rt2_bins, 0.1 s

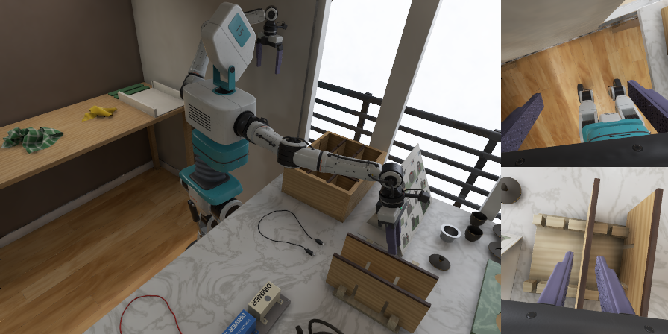R 76 -879 199, 7 -31 -95, -98 -21 -1, 34. L 429 96 434, 0 0 -100, 0 -100 0, 128. Base. Camera -735 -1066 982, 55 60 -59, 75 -66 4

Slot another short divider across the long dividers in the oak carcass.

0 127 126 128 128 128 128 187 128 128 128 128 128 128 0 128 128 128
